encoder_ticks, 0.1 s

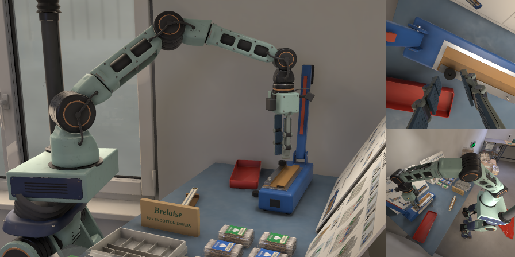R joints -37 49 -32 67 25 70 164, 614 208 128, 1 0 -100, 38 -93 0, 40. Torso joints 364. Base. Camera 512 -1081 463, -13 97 -20, 99 13 -1
1630,2606,1683,2806,2334,2849,3908,40,364,0,0,2048

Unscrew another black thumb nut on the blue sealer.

1626,2613,1673,2797,2342,2855,3959,40,364,0,0,2048
